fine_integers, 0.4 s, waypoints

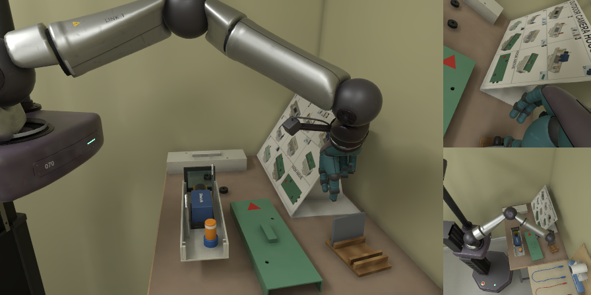R 650 183 130, 10 -6 -99, -6 100 -7, 27, tips 15 26 124, 24 68 125, 7 68 125, -10 40 67, -22 39 60. Base. Camera 532 -444 455, -18 92 -35, 98 19 0
65000,18298,12994,-1002,30367,-944,2685,1517,2594,12427,2358,6781,12542,651,6776,12520,-1027,3996,6651,-2161,3927,5967,0,0,0

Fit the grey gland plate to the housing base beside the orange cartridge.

69278,17270,10687,-7232,28638,-361,2658,1545,2613,12426,2356,6726,12543,649,6827,12521,-1007,4046,6659,-2135,3936,5974,1,-4,0
